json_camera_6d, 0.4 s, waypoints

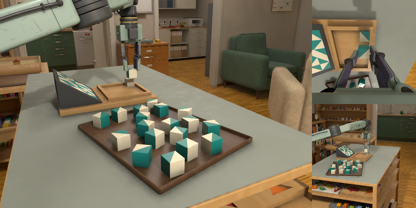R -94 -145 924, 2 94 33, 91 -15 39, 31. Base. Camera 272, -2 -94 -33
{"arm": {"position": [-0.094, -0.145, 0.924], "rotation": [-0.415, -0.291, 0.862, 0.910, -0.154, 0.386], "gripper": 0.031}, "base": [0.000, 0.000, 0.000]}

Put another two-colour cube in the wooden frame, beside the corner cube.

{"arm": {"position": [-0.093, -0.140, 0.926], "rotation": [-0.408, -0.292, 0.865, 0.913, -0.150, 0.380], "gripper": 0.028}, "base": [0.000, 0.000, 0.000]}
